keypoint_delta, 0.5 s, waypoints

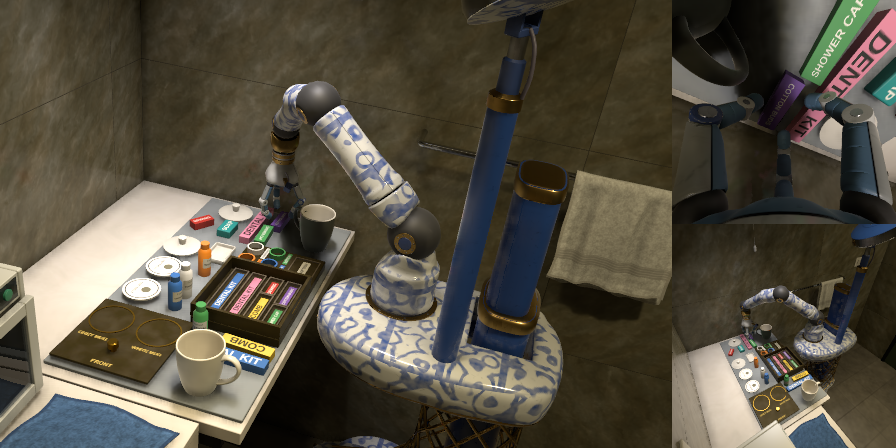R -50 920 1708, 0 100 0, -96 0 28, 54, tips 0 -35 146, 30 17 146, -30 17 146. Base. Camera 1798, 6 48 87, 99 -11 0

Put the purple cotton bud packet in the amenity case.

R496524500496500501505500498t500502501i499499501m502499501 B500500500
